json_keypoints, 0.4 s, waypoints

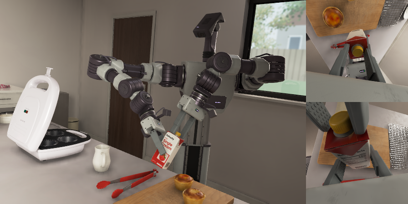R 519 -242 152, 55 44 -71, 82 -46 35, 55. L 506 -210 220, 13 -45 -88, 48 -75 46, 40. Camera 1408 -364 466, -99 7 -14, 6 100 8
{"right": {"points": [452.6, -295.2, 236.7, 488.5, -225.3, 138.6, 549.4, -259.5, 164.9]}, "left": {"points": [490.2, -155.3, 325.3, 520.6, -232.1, 233.2, 491.6, -187.4, 205.9]}}

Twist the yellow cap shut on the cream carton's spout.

{"right": {"points": [452.7, -295.7, 237.1, 491.3, -227.3, 140.2, 546.9, -258.4, 164.2]}, "left": {"points": [490.1, -155.7, 325.8, 515.0, -224.1, 228.6, 497.2, -196.6, 211.7]}}
